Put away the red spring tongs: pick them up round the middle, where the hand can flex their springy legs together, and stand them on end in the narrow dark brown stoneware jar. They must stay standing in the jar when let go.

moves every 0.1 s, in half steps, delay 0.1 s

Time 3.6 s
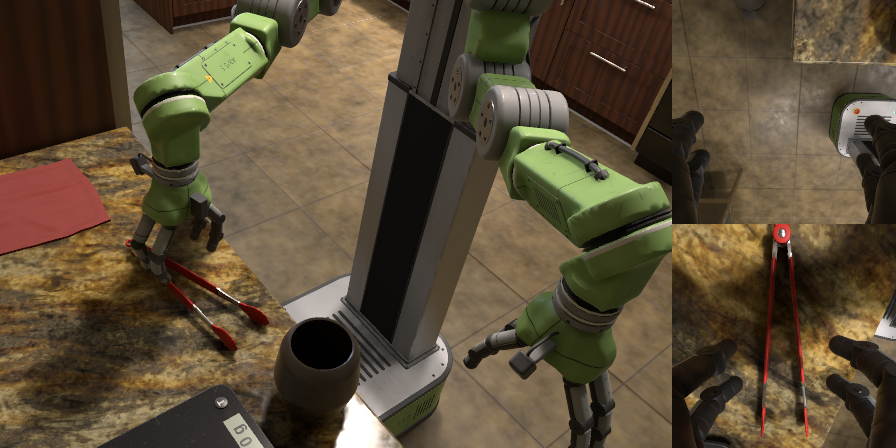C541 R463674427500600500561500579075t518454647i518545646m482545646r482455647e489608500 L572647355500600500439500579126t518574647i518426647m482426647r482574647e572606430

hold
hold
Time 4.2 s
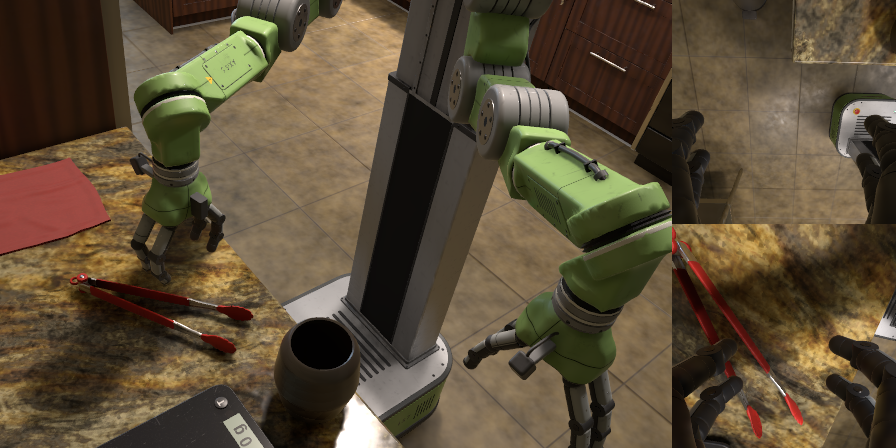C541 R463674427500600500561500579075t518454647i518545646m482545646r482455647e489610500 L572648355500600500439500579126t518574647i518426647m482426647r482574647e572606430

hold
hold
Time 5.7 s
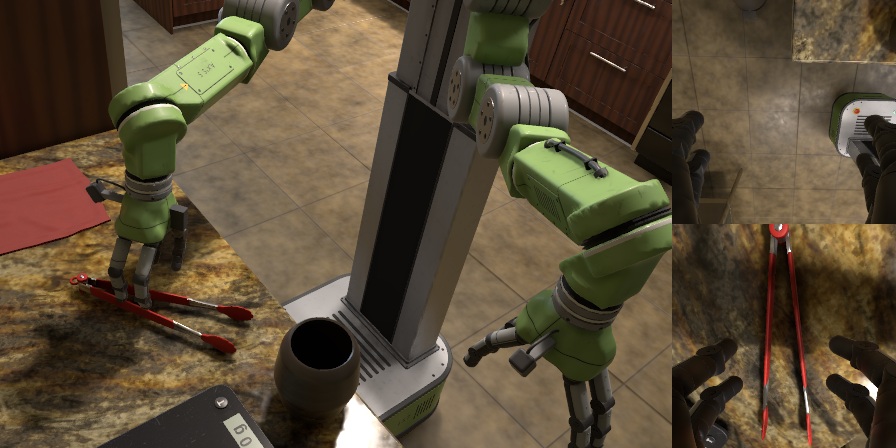C541 R454677416497599487527513595075t518454647i518545646m482545646r482455647e484608496 L572647356500600500439500579126t518574647i518426647m482426647r482574647e572606431

R498530500t500505500i500495500m500495500r500505500
R495562497
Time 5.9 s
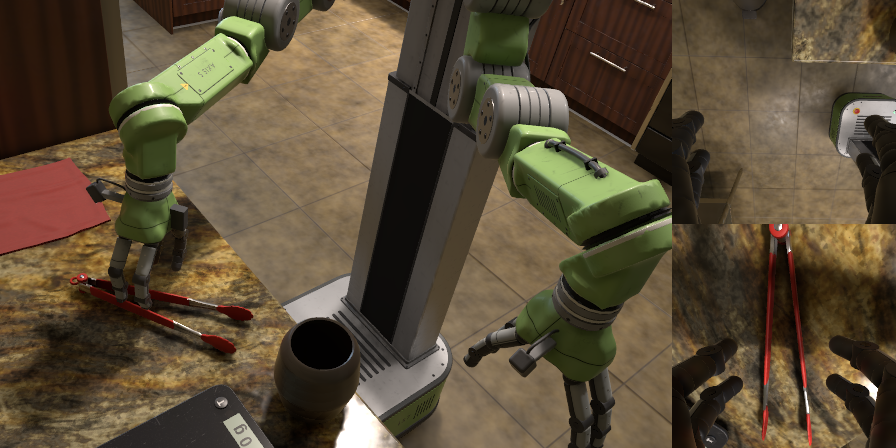C541 R453678416497599487527514595074t518454647i518545646m482545646r482455647e485608496 L572647356500600500439500579126t518574647i518426647m482426647r482574647e572606431

R496562499t500505500i500495500m500495500r500505500
R498542500t500505500i500495500m500495500r500505500
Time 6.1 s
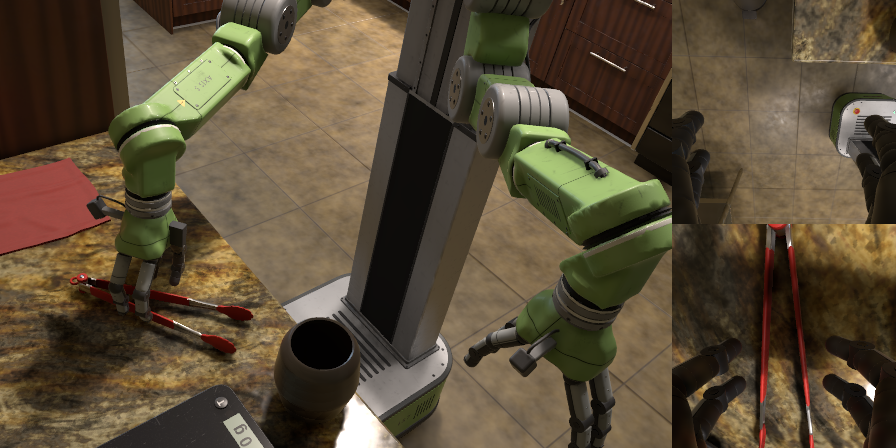C541 R453686415497599487527513595067t518459647i518541646m482541646r482458647e484609494 L572647356500600500439500579126t518574647i518426647m482426647r482574647e572606431

R501522504t500505500i500495500m500495500r500505500
Rt500505500i500495501m500495501r500505500
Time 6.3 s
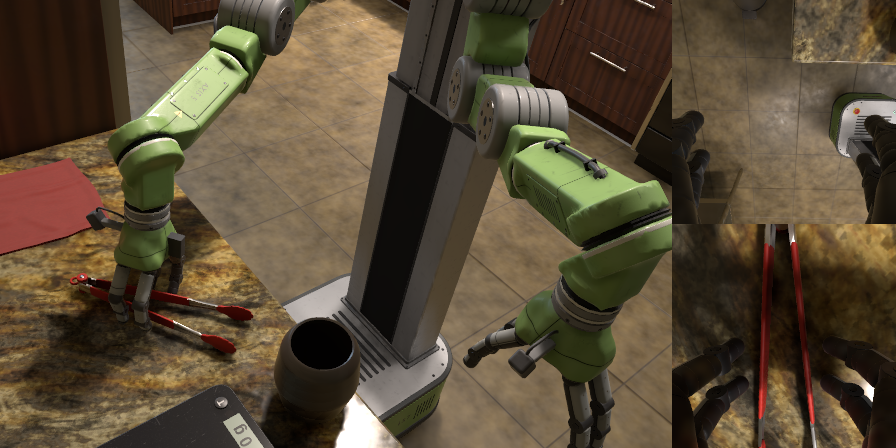C541 R453689414497599487527513595062t518461647i518540646m482540646r482461647e483609493 L572647356500600500439500579126t518574647i518426647m482426647r482574647e572606431

Rt500505500r500505500
Rt500505500i500495501m500495501r500505500
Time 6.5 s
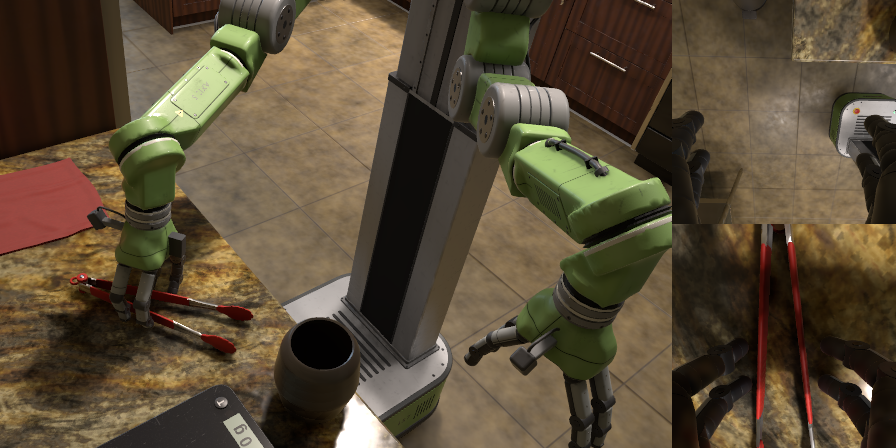C541 R453689415497599487527513595057t518464647i518537646m482537646r482464647e483608493 L572647356500600500439500579126t518574647i518426647m482426647r482574647e572606431

Rt500505500i500495500m500495500r500505500
Rt500505500r500505500
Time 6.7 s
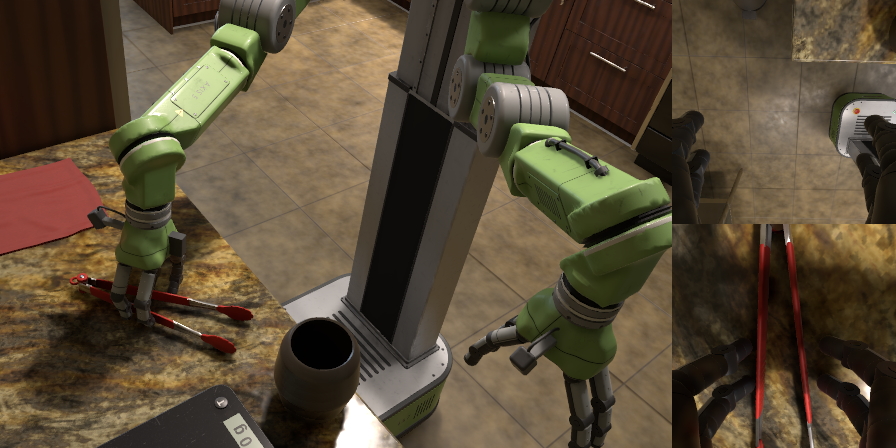C541 R453689415497599487527513595053t518467647i518537647m482537647r482466647e483608493 L572647356500600500439500579126t518574647i518426647m482426647r482574647e572606430

Rt500505500i500495500m500495500r500505500
Rt500505500i500495500m500495500r500505500
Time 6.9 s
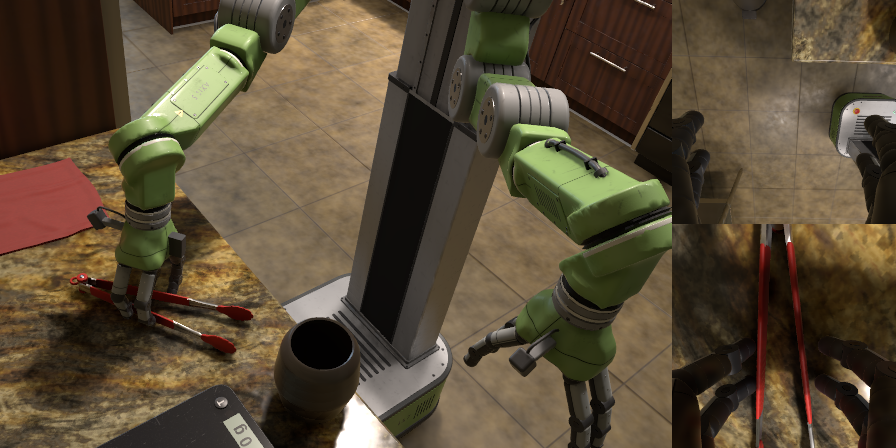C541 R453689415497599488527513595049t518471647i518536646m482534646r482469647e483608493 L572647356500600500439500579126t518574647i518426647m482426647r482574647e572606430

Rt500505500m500495500r500501500
Rt500505500m500495500
